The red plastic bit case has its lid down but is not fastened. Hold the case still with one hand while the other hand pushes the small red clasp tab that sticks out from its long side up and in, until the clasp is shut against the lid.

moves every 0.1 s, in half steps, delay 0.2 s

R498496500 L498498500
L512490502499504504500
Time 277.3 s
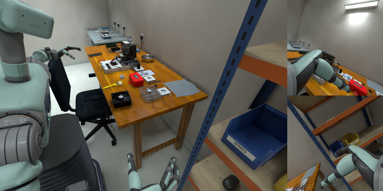C535 R505573293513523597599500487081t513490603i518589604m503590605e438627250 L386580486595530499488532406081t513510603i518411604m503411605e300611417

L536478505498508510500
L561472513499514518500
L582472521500520524500
L592480530502522527500e526418632
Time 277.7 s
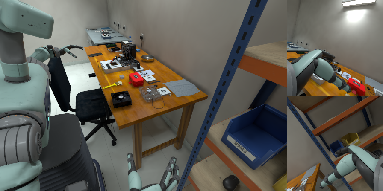C535 R505573293513523597599500487081t513490603i518589604m503590605e438627250 L392577487593535494482531407081t513510603i518411604m503411605e298607422

L593492539504522527500e546430624
L566498530505516519500
L526498512
hold
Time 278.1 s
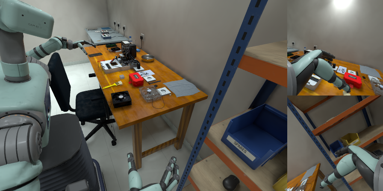C535 R505573294513523597599500487081t513490603i518589604m503590605e438627250 L411575494582553480461527412081t513510603i518411604m503411605e303589450

hold
hold
hold
hold
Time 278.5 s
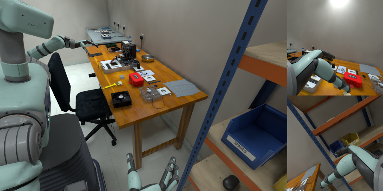C535 R505573293513523597599500487081t513490603i518589604m503590605e438627250 L413575494581555480460527413081t513510603i518411604m503411605e306587454

L498496500
hold
L496496499
hold
hold
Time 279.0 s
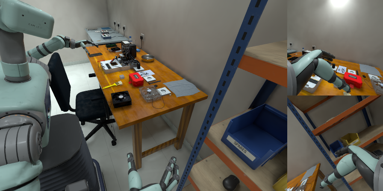C535 R505573293513523597599500487081t513490603i518589604m503590605e438627250 L413575495581555480460527413081t513510603i518411604m503411605e306587454

hold
Lt500503499i500496498m500498499
Lt500510495i500488494m500492496
Lt499516491i500482489m500488493
Lt499517488i500481487m500482488
Li500487489
Lt499507493i500492492m500491492
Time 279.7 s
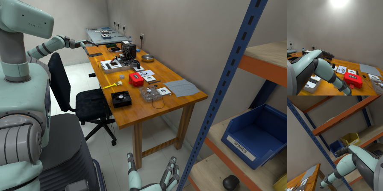C535 R505573293513523597599500487081t513490603i518589604m503590605e438627250 L413575495581555480460527413081t513519599i518404601m503404602e306587454

Lm500496496
hold
L508500503501502504500t501501499
L541512522504512513500
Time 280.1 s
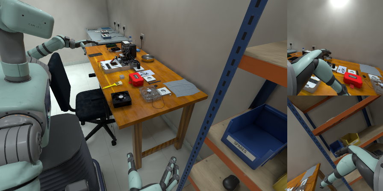C535 R505573293513523597599500487081t513490603i518589604m503590605e438627250 L413575495581555480460527413081t511531590i518391591m503390591e306587454

L575526542509520522500
L586538549514522524500t501500500
L582544549519522523500
L578546544521522519500
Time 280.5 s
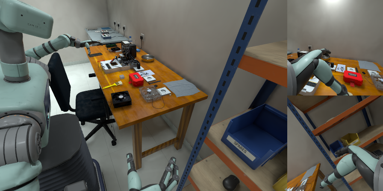C535 R505573293513523597599500487081t513490603i518589604m503590605e438627250 L421579499574563475450526417081t512531589i518390590m503389591e313581463

L575548538524522518500
L576550532526522518500
L575548526526520516500
L564538518524516512500
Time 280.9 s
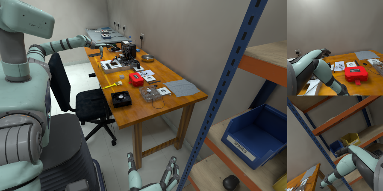C535 R505573294513523596599500487081t513490603i518589604m503590605e437627250 L439591509558577473432527432081t513531589i518390590m503389591e331573476

L549528513521512509500e560484519
L547526507521512509500e553534522
L561532497523516510500
L576536489526520512500
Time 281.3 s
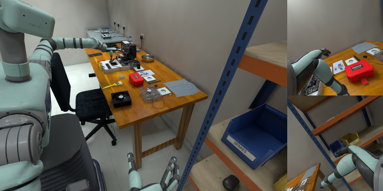C535 R505573293513523596599500487081t513490603i518589604m503590605e437627250 L453600514546587480420530447081t513531589i518390590m503389591e347565482

L586540483528522512500
L586540477528522512500
R498498498 L576540479524518512500
L561540485519514509500
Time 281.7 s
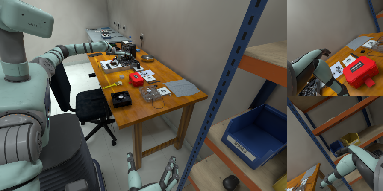C535 R505573294513523596599500487081t513490603i518589604m503590605e437627250 L469609513536593490411530465081t513531589i518390590m503389591e363579486

L540536492513510506500
L523528497507506505500
L510514500
hold
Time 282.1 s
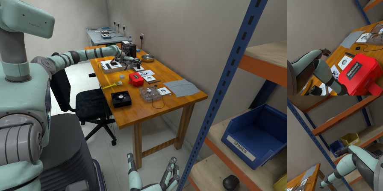C535 R505573293513523596599500487081t513490603i518589604m503590605e437627250 L482617511528596499406528479081t513531589i518390590m503389591e378587486

hold
L498496498
hold
hold
L498496498
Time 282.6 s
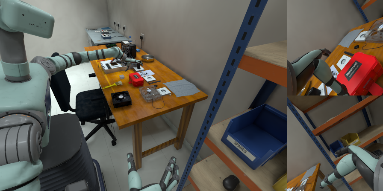C535 R505573293513523597599500487081t513490603i518589604m503590605e437627250 L484621511527596501405526481081t513531589i518390590m503389591e380589485

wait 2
L495510495
L493526493502500500500
L495550493
L497566491
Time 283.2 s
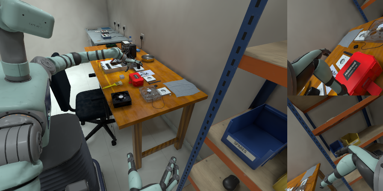C535 R505573293513523597599500487081t513490603i518589604m503590605e437627250 L483623510526596501405526481081t513531589i518390590m503389591e380589485

L497558493
L498542498t500498503i500504503m500503503
L498528498t500495504i500506504m500505504
L498522498i500506504m500505504
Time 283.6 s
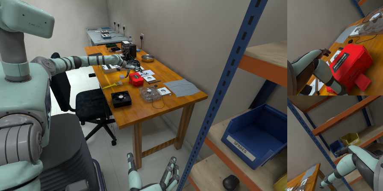C535 R505573294513523597599500487081t513490603i518589604m503590605e437627250 L483636509526596502405526482081t513531589i518390590m503389591e379595484

L498516498t500496503i500505504m500505504
L498510498m500504503
L498504500i500502502
L498500500t500498501i500499499
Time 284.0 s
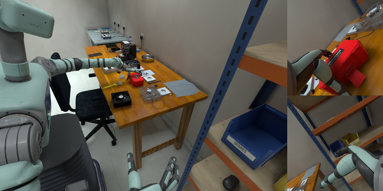C535 R505573293513523597599500487081t513490603i518589604m503590605e437627250 L483641509527596502405526482081t513526593i518396594m503395596e380598483

Lt500499500i500502501
Lt500496502i500506503m500502500
Lt500489506i500512506m500505502
Lt501480509i500517507m500509502
Lt501480508i500517507
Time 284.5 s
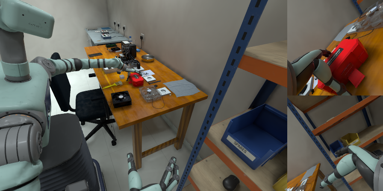C535 R505573293513523597599500487081t513490603i518589604m503590605e437627250 L483641509527596502405526482081t513524595i518395594m503398597e380599482

Lt500483505i500517506m500507502
Lt500486504i500519507m500506503
Lt500488503i500521507m500508503
Lt500489502i499522507m500509503
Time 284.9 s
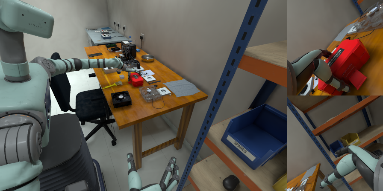C535 R505573293513523597599500487081t513490603i518589604m503590605e437627250 L483641509527596502406527481081t514510602i518400597m503404599e380599482

Lt499486502i499523507m500509503
Lt498484503
Rt515507502i501506498m500503500 Lt498481503i500522507m500507503
Rt540533497i502517491m500513497
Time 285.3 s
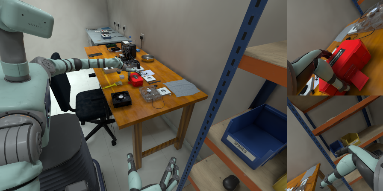C535 R505573293513523597599500487081t513490603i518589604m503590605e437627250 L483640509528596502406527481081t514509603i517404599m503409602e380599482

Rt550559483i503524485m500523493
Rt534576466i504526480m500529487
Rt499571461i503518484m500523487
hold
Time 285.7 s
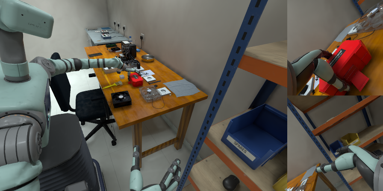C535 R505573293513523597599500487074t549515602i519602598m503602603e437627250 L483640509528596502406528481081t514509603i517404600m503409603e380599482

Rt487519489i500503497m500507494 Lt497481502
Rt496502500i497494506m500497502
Rt496489508i492468520m500468515
Rt488478510i492441522m500426505
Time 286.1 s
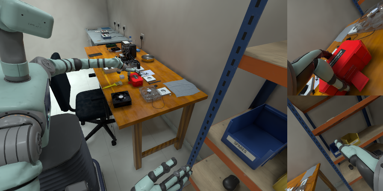C535 R505573293513523597599500487025t552583565i522618585m503625590e437627250 L483640509528596502406528481081t514509603i517404600m503410603e380599482

Rt477467505i496433513m502420475 L498506500
Rt471464495i499454502m502445458
Rt480474493
Rt487484494i500492498
